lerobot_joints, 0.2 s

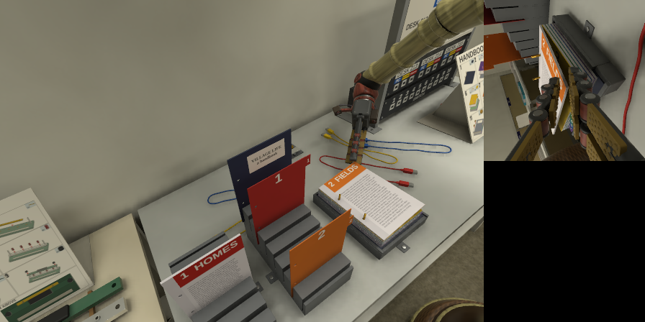R joints 7 54 29 56 45 90 126, 618 132 93, -45 77 -46, 15 -44 -88, 12. Torso joints 261. Base. Camera 304 688 630, 67 -36 -65, -58 -80 -15
{"j1.pos": 6.6, "j2.pos": 54.1, "j3.pos": 28.8, "j4.pos": 56.3, "j5.pos": 45.4, "j6.pos": 89.8, "j7.pos": 126.4, "grip.pos": 9, "t1.pos": 261.5, "forward.pos": 0.0, "left.pos": 0.0, "turn_left.pos": 0.0}

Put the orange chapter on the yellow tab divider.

{"j1.pos": 6.0, "j2.pos": 47.5, "j3.pos": 30.2, "j4.pos": 60.0, "j5.pos": 41.4, "j6.pos": 82.9, "j7.pos": 126.0, "grip.pos": 9, "t1.pos": 261.5, "forward.pos": 0.0, "left.pos": -0.2, "turn_left.pos": 0.0}
